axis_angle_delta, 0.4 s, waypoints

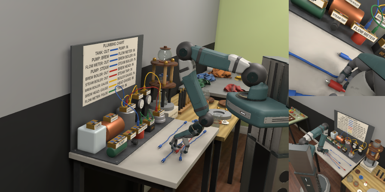R 322 -181 2, 14 11 -98, 62 -79 0, 14, tips 17 26 107, 17 67 107, 7 44 74. Base. Camera 965 1376 777, -26 -93 -27, -97 25 6

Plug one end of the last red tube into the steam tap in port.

position: 0.3 -0.8 -0.7; rotation: -0.70 -0.07 -0.71 0.7; gripper: 0.6; thumb: 0.1 0.3 0.0; index: 0.0 -0.7 0.0; middle: 0.0 0.0 0.0
base: 0.0 0.0 0.0
